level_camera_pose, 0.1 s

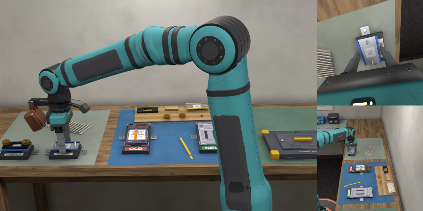R -320 661 1232, 0 100 0, -2 0 -100, 62. Camera 696, -1 40 92, 100 2 0
R420665558500600500498500400062

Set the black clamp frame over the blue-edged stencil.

R420661558500600500498500400062
